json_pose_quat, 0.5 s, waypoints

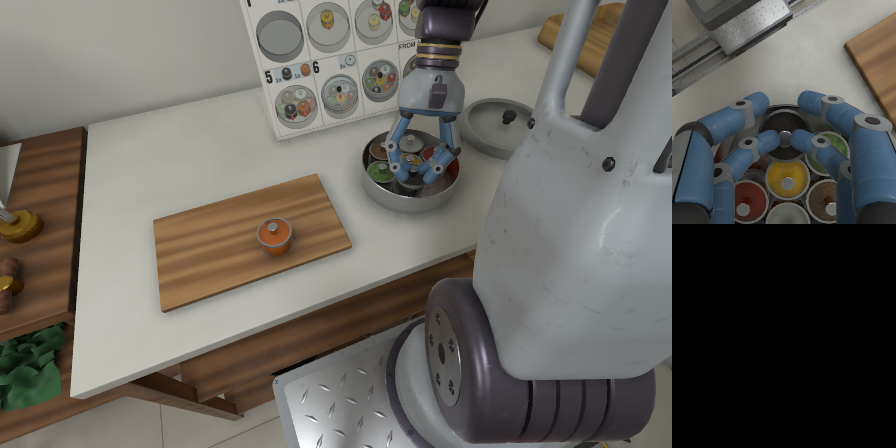R 596 -92 97, -38 22 -90, 50 86 0, 23, tips 18 -19 147, 18 19 146, -18 12 144, -18 -12 144. Camera 303 163 472, 53 -21 -82, -37 -93 0
{"arm": {"position": [0.596, -0.092, 0.097], "rotation": [0.217, -0.255, -0.941, -0.057], "gripper": 0.023, "thumb": [0.018, -0.019, 0.147], "index": [0.018, 0.019, 0.146], "middle": [-0.018, 0.012, 0.144], "ring": [-0.018, -0.012, 0.144]}}

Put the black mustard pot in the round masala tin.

{"arm": {"position": [0.596, -0.092, 0.067], "rotation": [0.219, -0.253, -0.941, -0.056], "middle": [-0.018, -0.004, 0.136], "ring": [-0.018, 0.005, 0.136]}}
